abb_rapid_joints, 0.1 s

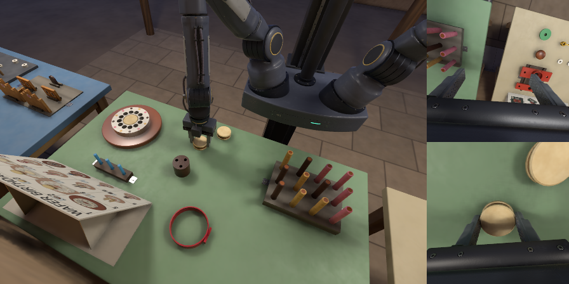R joints 30 35 0 123 -56 21 23, 332 -345 23, 0 0 -100, 0 100 0, 57. L joints 3 11 -4 94 -20 73 -1, 426 324 305, 0 0 -100, 0 100 0, 110. Torso joints 579. Base. Camera 813 -169 659, -61 -16 -78, -28 96 3
T_ROB_R: MoveAbsJ [30.1,34.7,0.1,122.7,-56.0,21.1,22.6], vmax, fine, tool0;
T_ROB_R: g_MoveTo 56.9;
T_ROB_L: MoveAbsJ [2.7,11.3,-4.4,94.3,-19.9,73.0,-1.3], vmax, fine, tool0;
T_ROB_L: g_MoveTo 110.0;
Set_torso [578.7];
Set_base [0.0,0.0,0.0];

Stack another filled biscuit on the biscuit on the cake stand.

T_ROB_R: MoveAbsJ [31.6,31.9,2.5,123.2,-53.4,23.4,19.7], vmax, fine, tool0;
T_ROB_R: g_MoveTo 54.9;
T_ROB_L: MoveAbsJ [2.7,11.2,-4.4,94.4,-19.9,73.0,-1.3], vmax, fine, tool0;
Set_base [0.3,0.0,0.0];
